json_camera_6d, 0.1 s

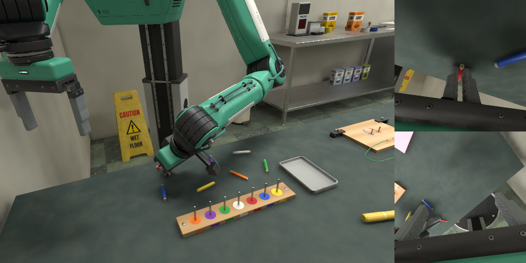R -264 -11 449, 4 88 48, -97 -8 23, 110. L -85 105 668, -40 55 73, -66 37 -65, 8. Camera 421, -4 -88 -47
{"right": {"position": [-0.264, -0.011, 0.449], "rotation": [-0.238, 0.470, -0.850, -0.970, -0.080, 0.228], "gripper": 0.110}, "left": {"position": [-0.085, 0.105, 0.668], "rotation": [0.632, 0.743, -0.219, -0.665, 0.375, -0.647], "gripper": 0.008}}

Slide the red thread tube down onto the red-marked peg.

{"right": {"position": [-0.264, -0.011, 0.449], "rotation": [-0.238, 0.469, -0.850, -0.970, -0.079, 0.228], "gripper": 0.110}, "left": {"position": [-0.085, 0.105, 0.668], "rotation": [0.633, 0.742, -0.220, -0.664, 0.375, -0.647], "gripper": 0.000}}
